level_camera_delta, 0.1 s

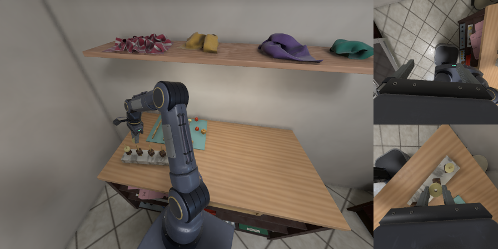R -306 575 479, -19 97 -17, -67 0 74, 32. L -466 292 -131, 0 100 0, 44 0 90, 110. Base. Head -64 43. Camera 1576, 0 69 73, 100 0 0

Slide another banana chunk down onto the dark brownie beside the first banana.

R494498497500500501499 L500500500 B500500500
